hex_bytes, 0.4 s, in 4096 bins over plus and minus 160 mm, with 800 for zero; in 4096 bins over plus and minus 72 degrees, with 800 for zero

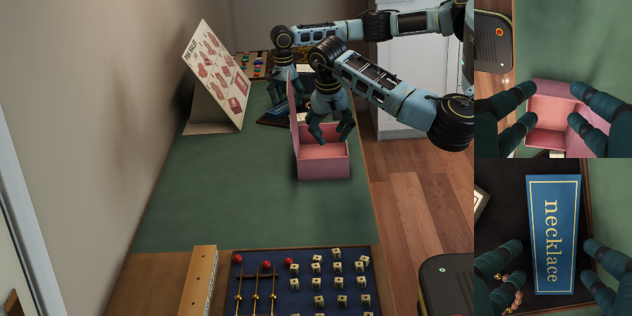R 76 807 1909, 0 100 1, -72 -1 69, 60, tips 18 -38 131, 19 38 131, -19 38 131, -19 -37 131. L 152 664 1340, 2 98 21, -100 3 -6, 32, tips 18 24 131, 19 -24 131, -19 -24 131, -19 24 131. Base. Camera 1640, -5 46 88, 99 11 0

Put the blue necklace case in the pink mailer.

8038008318008008007BE8008218008007DD7FF8007E17FF800822800800800800800800800B62800800800800800800800800800800800800800800800
